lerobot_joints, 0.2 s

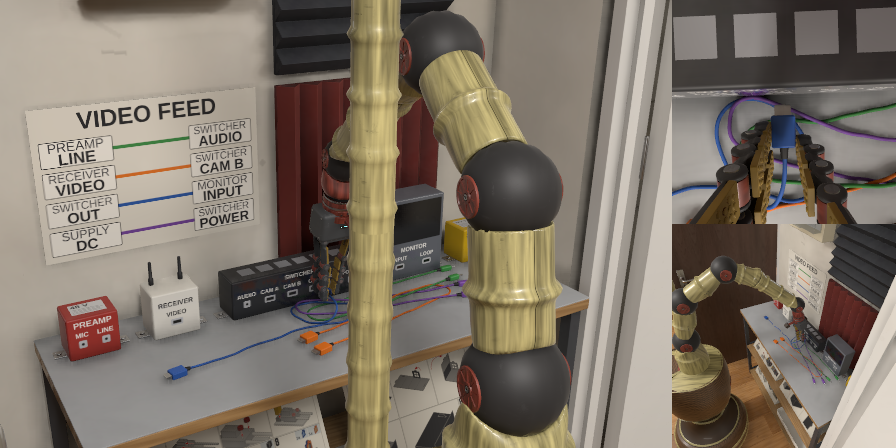R joints -8 11 35 84 5 38 -15, 662 108 836, 20 8 -98, 34 -94 -1, 20. Torso joints 64. Camera -718 362 1498, 92 -18 -36, -19 -98 0
{"j1.pos": -8.4, "j2.pos": 10.8, "j3.pos": 35.0, "j4.pos": 83.6, "j5.pos": 4.7, "j6.pos": 38.2, "j7.pos": -14.6, "grip.pos": 15, "t1.pos": 63.7}

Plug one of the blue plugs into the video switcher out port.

{"j1.pos": -8.5, "j2.pos": 12.1, "j3.pos": 35.1, "j4.pos": 82.7, "j5.pos": 4.0, "j6.pos": 37.3, "j7.pos": -13.7, "grip.pos": 0, "t1.pos": 63.8}
